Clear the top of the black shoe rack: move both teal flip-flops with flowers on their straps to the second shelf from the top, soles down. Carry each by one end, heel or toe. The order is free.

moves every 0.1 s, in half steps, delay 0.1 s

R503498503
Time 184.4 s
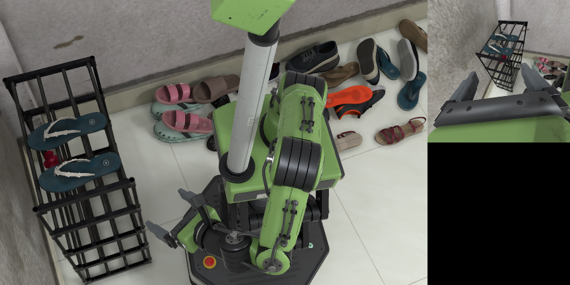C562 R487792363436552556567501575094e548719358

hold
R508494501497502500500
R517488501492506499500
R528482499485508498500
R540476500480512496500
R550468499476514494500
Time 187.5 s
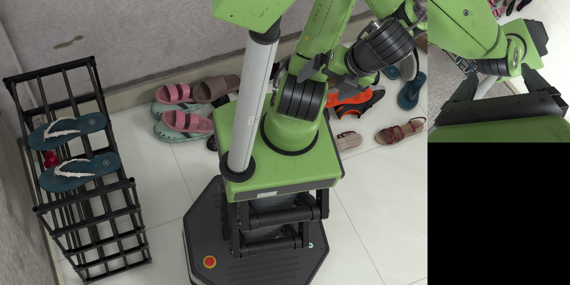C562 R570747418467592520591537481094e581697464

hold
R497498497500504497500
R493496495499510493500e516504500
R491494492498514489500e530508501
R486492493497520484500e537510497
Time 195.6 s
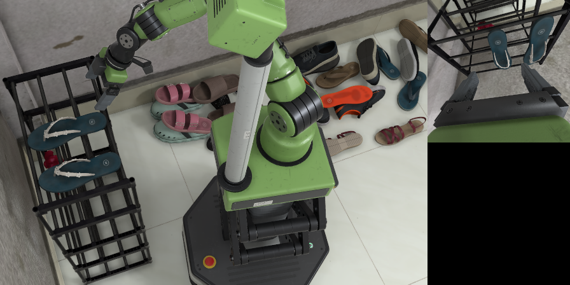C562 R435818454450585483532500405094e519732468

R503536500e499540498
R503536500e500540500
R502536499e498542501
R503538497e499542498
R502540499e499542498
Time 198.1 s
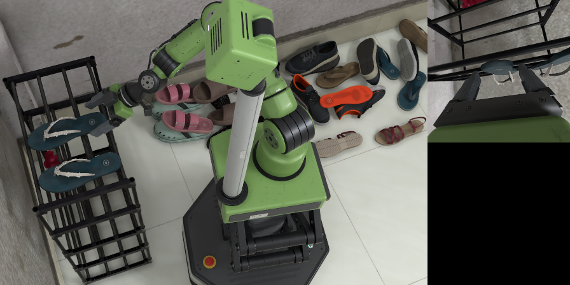C562 R428848451421557478526500404084e518771482

R495514497
R497508497500500503500
hold
hold
hold
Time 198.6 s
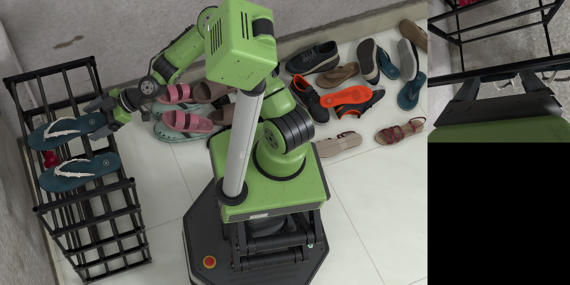C562 R426851450419555478526500404084e517775483

R502498499500500500495
hold
hold
hold
R503496497500500500495
hold
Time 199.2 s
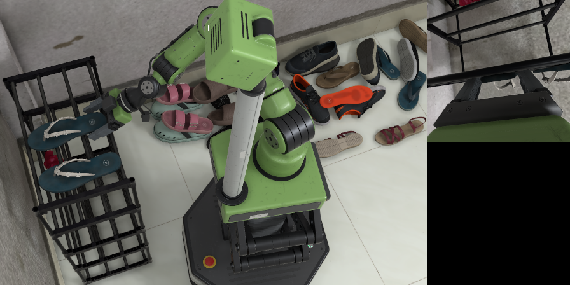C562 R426851450419555478526500404074e517775483

R502496499500500500495
hold
R502498499500500500495
hold
R502498499501500502495
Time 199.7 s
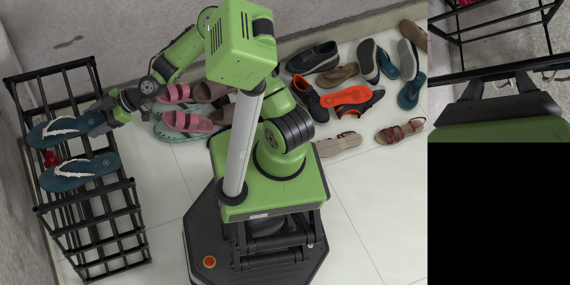C562 R426851450419555478526500404064e517775483

hold
R502498499500500500495
hold
R502498499500500500495
hold
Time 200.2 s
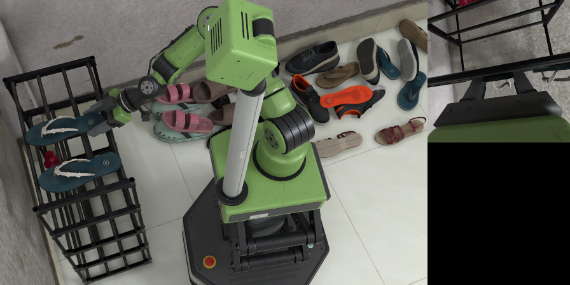C562 R426851450419555478527500404055e517775483

R502498499500500500495
hold
R503498497500500500495
hold
R503496500500500500495
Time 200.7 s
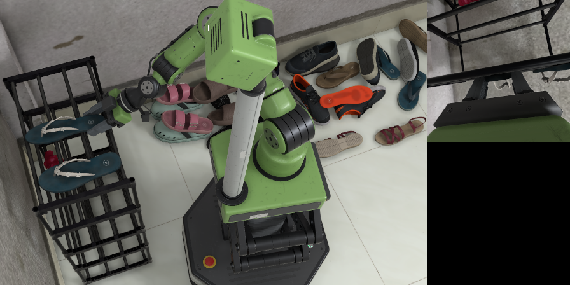C562 R426851450419555478527500404049e517775483

R503496500497500500500
R502494499493500498495
R503490497486500493500
R502488499479500492495
R502484499472502490500
